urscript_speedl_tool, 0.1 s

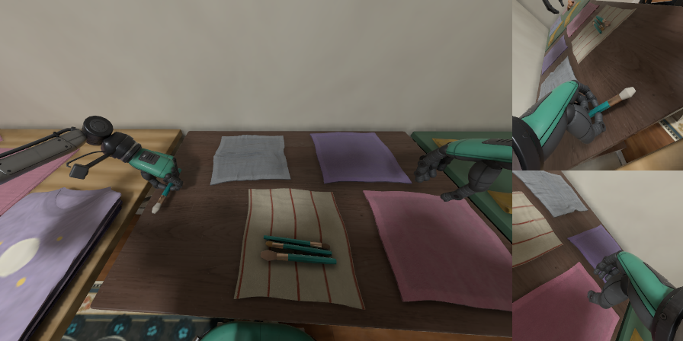R 361 291 219, 1 100 0, -30 0 95, 35, tips 15 22 124, 21 72 125, 4 72 125, -12 73 122, -28 75 109. L -272 408 313, 0 100 1, -100 0 10, 3, tips 18 -33 106, 19 -58 108, 6 -45 64, -10 -42 58, -22 -41 52. Base. Head 3 32. Camera 1193, -2 73 68, 100 3 0

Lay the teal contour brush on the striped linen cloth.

speedl(in_tool([0.000, 0.000, 0.000, 0.00, 0.00, 0.00]), a=5) # right
rq_move(160) # right
set_thumb([0.000, 0.000, 0.000]) # right
set_index([0.000, 0.000, 0.000]) # right
set_middle([0.000, 0.000, 0.000]) # right
set_ring([0.000, 0.000, 0.000]) # right
set_little([0.000, 0.000, 0.000]) # right
speedl(in_tool([0.000, -0.002, -0.030, 0.00, 0.00, 0.00]), a=5) # left
rq_move(255) # left
set_thumb([0.000, 0.000, 0.000]) # left
set_index([0.000, 0.000, 0.000]) # left
set_middle([0.000, 0.000, 0.000]) # left
set_ring([0.000, 0.000, 0.000]) # left
set_little([0.000, 0.000, 0.000]) # left
set_base([0.000, 0.000, 0.00])
set_head([0.00, 0.00])
